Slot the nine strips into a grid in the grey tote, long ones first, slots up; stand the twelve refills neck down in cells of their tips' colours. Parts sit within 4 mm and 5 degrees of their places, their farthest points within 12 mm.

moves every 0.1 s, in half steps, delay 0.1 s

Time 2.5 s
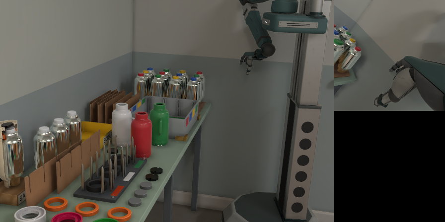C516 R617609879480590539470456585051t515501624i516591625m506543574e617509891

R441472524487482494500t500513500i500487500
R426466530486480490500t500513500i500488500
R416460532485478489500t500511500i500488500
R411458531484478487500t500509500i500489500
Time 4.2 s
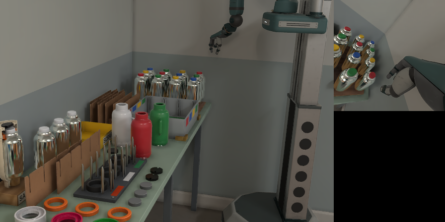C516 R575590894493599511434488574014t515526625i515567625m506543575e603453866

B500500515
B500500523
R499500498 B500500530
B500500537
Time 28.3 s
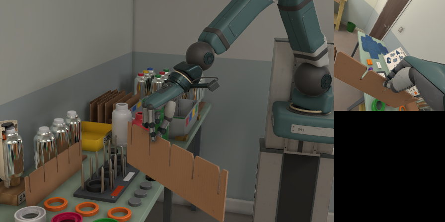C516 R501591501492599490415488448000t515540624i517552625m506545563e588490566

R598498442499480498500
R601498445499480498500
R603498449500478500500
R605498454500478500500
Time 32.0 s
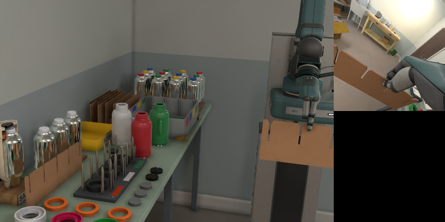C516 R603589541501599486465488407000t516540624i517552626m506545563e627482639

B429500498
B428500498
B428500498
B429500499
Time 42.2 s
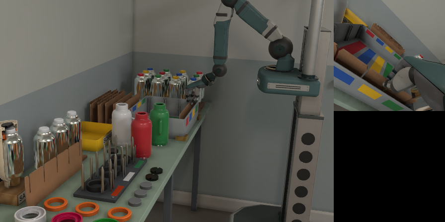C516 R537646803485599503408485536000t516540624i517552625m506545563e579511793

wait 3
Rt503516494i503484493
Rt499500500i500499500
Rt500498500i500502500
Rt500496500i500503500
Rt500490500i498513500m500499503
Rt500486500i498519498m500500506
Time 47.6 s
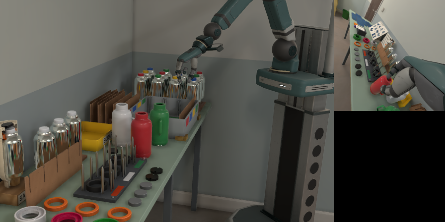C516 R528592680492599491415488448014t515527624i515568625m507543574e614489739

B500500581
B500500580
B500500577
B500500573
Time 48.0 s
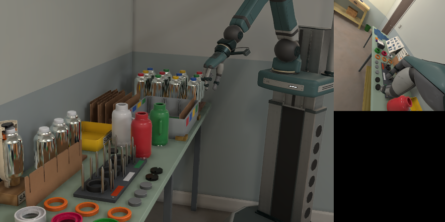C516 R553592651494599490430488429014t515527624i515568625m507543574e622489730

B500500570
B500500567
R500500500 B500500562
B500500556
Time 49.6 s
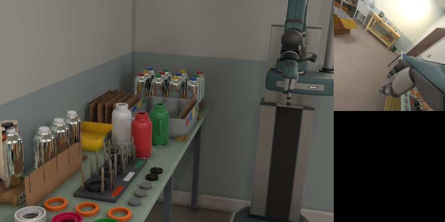C516 R611592617499599488466488407014t515527624i515568625m507543574e639489717

B527500500
B532500500
B537500500
B542500500
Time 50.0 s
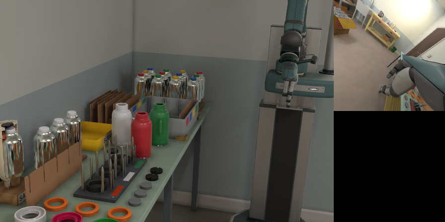C516 R607592605499599488466488407014t515527624i515568625m507543574e635489704

B547500499
B551500499
B555500500
B559500500
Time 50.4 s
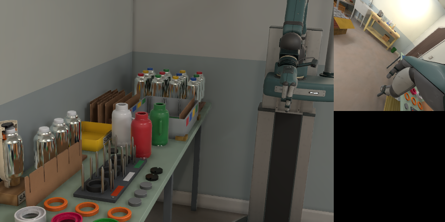C516 R601592585499599488466488407014t515527624i515568625m507543574e628489683

B562500500
B565500500
B567500500
B569500499
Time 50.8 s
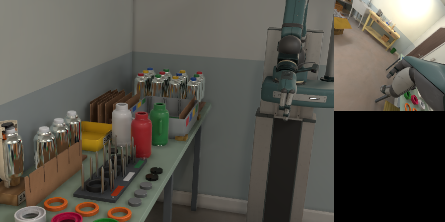C516 R592592558499599488466488407014t515527624i515568625m507543574e619489655

B571500499
B573500500
B573500500
B573500500
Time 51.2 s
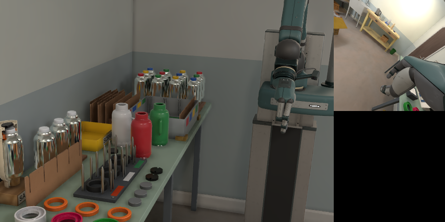C516 R583592528499599488466488407014t515527624i515568625m507543574e610489625

B572500500
B572500500
B571500499
B568500499
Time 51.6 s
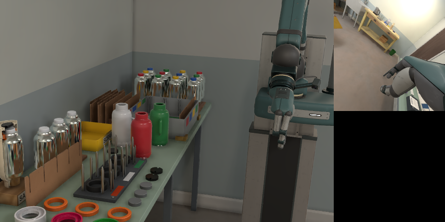C516 R573592498499599488466488407014t515527624i515568625m507543574e600489595

B566500500
R501498502 B564500500
B561500500
B557500500
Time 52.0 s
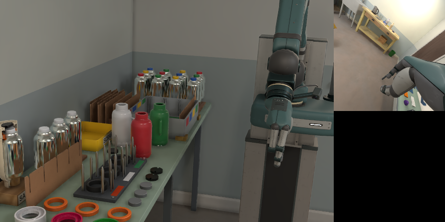C516 R564592470499599488466488407014t515527624i515568625m507543574e592489568

B552500500
B548500500
B544500499
B540500499
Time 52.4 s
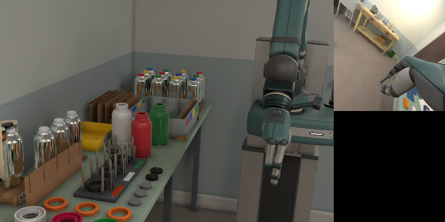C516 R558592448499599488466488407014t515527624i515568625m507543574e585489547

B535500500
B529500500
B523500500
B517500500
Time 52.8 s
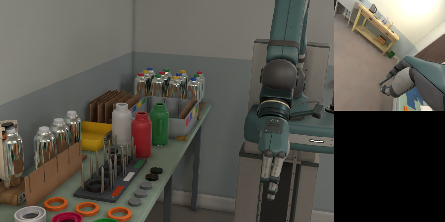C516 R553592435499599488466488407014t515527624i515568625m507543574e581489534

B511500500
B506500500
hold
hold
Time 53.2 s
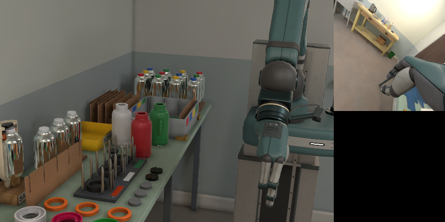C516 R552592431499599488466488407014t515527624i515568625m507543574e580489531

R498500501
R488500502500504500500
R472502506500506500500
R451502512499512498500
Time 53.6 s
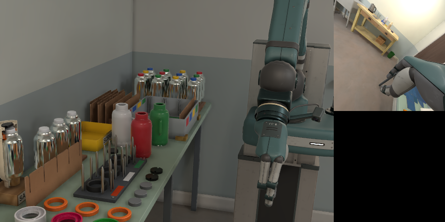C516 R550592431499599488464488407014t515527624i515568625m507543574e579489531

R434504516499516498500
R415504523499520498500
R402506530497524499500
R399506538497524499500
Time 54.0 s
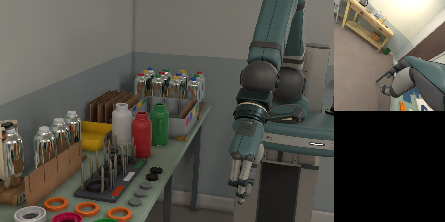C516 R535593435499599487452488413014t515527624i515568625m507543574e574490531

R398504542499524498500
R400504546499526498500
R401506550497526499500
R403506556497524499500
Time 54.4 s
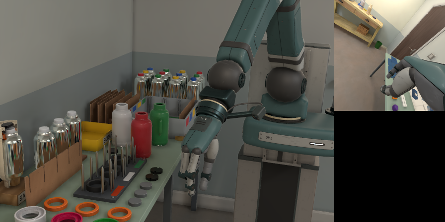C516 R513594444498599486437488424014t515527624i515568625m507543574e568491533

R405504559497524499500
R408504562497524499500
R409506566497524499500
R413506569497524499500
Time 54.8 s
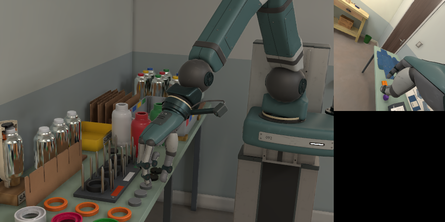C516 R493595456497599484423488437014t515527624i515568625m507543574e562492535

R416506572497524499500
R420504577497524499500
R421504581497524499500
R425506584498522501500
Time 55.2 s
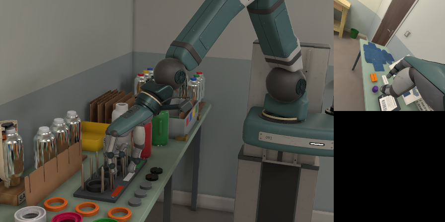C516 R476596471496598483413488453014t515527624i515568625m507543574e556494539

R429506584498522501500
R432504587497524499500
R436504590497524499500
R439506593497522499500
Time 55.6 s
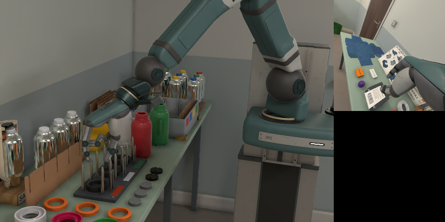C516 R461597489493598482406488469014t515527624i515568625m507543574e550495544

R444506596498522501500
R447504597498522501500
R449504598497524499500
R454506600497524499500
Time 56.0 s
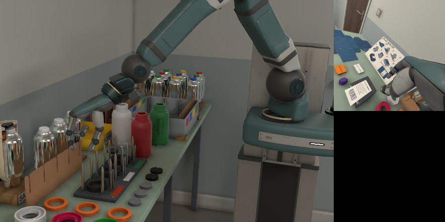C516 R448599509491598481402488486014t515527624i515568625m507543574e545496550

R460506603498522501500
R464504603498522501500
R467504606498522501500
R470506607498522501500
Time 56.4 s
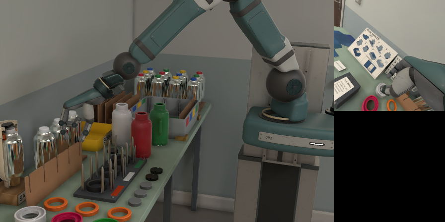C516 R440600531488597481401488504014t515527624i515568625m507543574e542497557

R472506609498522501500
R478504607498522501500
R483504609498522501500
R485508608496522501500
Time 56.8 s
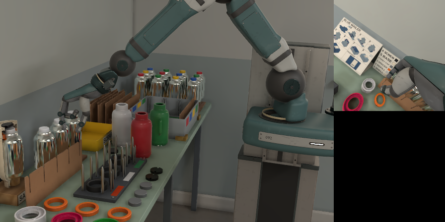C516 R434601554484597482403488520014t515527624i515568625m507543574e539499564

R486516606496522501500
R483532596498520501500
R479546581498516501500
R475560559500510500500
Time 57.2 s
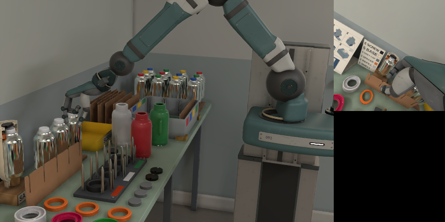C516 R430606575481596482407489536014t515527624i515568625m507543574e534504571

R474564538500506500500
R479552518
R486534509
R493516505
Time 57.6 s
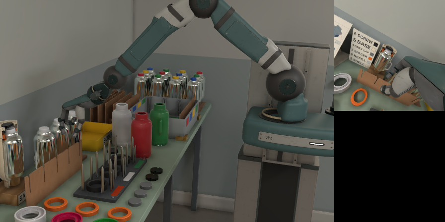C516 R425618581481596482409489539014t515527624i515568625m507543574e526512574

hold
hold
hold
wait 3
R491510505t500505500i500495500
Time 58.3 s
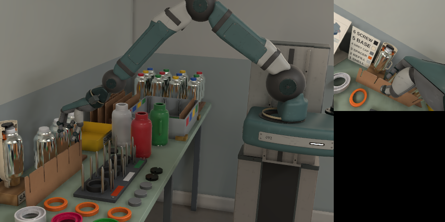C516 R424619582480596482409489539014t515527624i515568625m507543574e526512574

R481522511500502500500
R467536521t500503499i500497499
R455546528501502497500t501512496i502488496m500500498
R450552532501502497500t500504499i501495499m499500500
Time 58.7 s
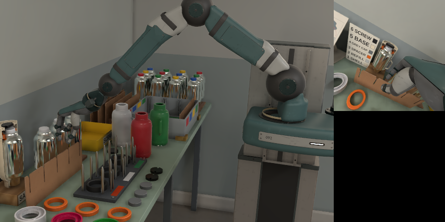C516 R419625585481597483409489540007t515531624i516563625m507543574e520521576

R450554532500504500500t501512497i502488497m500500498
R456554530t502518493i503482492m500500497
R460554526500502500500t500494502i499505502m500500501
R477548517500502500500t499490503i498511503
